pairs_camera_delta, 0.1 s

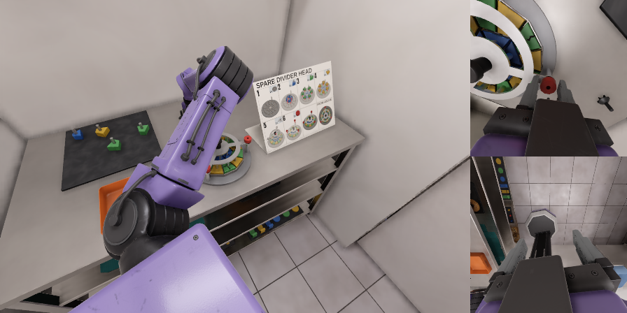R 371 167 178, 0 67 74, 62 59 -53, 94. L -156 -116 824, 0 67 74, -79 -46 41, 39. Base. Head 52 48. Camera 629, 0 -67 -74

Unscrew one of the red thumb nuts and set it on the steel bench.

R: position x=+0 y=+0 z=+0 | L: position x=+0 y=+0 z=+0 rotation rx=+0.0 ry=+12.0 rz=+13.4 | base forward=+0 left=+0 turn_left=+0.0
